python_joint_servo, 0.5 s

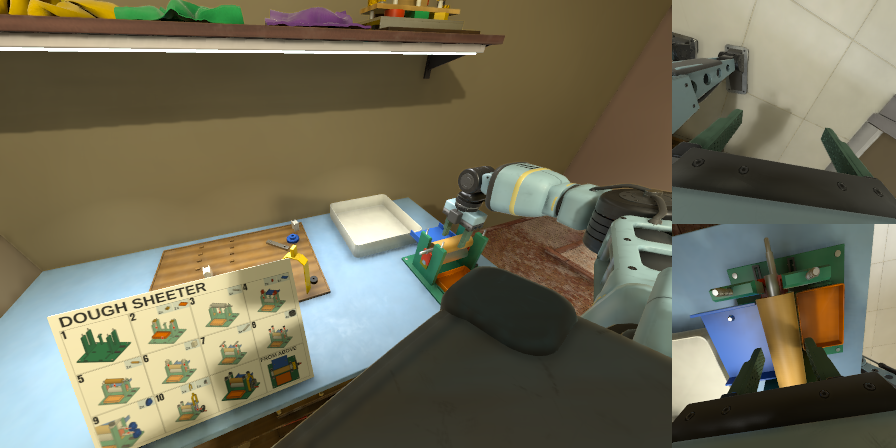R joints 103 86 -104 71 94 -78 86, 355 -690 970, 0 0 -100, -98 20 0, 56. L joints -5 15 -27 38 -159 18 -171, 14 324 417, -1 0 -100, 2 100 0, 110. Torso joints 503. Base. Camera 105 -49 1443, 67 -46 -59, -57 -82 0
right.servo_j([1.790, 1.494, -1.817, 1.234, 1.647, -1.361, 1.504])
right.gripper.move(0.056)
left.servo_j([-0.095, 0.270, -0.467, 0.668, -2.782, 0.310, -2.977])
left.gripper.move(0.110)
torso.move(0.503)
base.move(0.000, 0.000, 0.000)

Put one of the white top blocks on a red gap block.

right.servo_j([1.822, 1.497, -1.749, 1.261, 1.594, -1.409, 1.210])
right.gripper.move(0.031)
left.servo_j([-0.094, 0.270, -0.468, 0.668, -2.782, 0.311, -2.977])
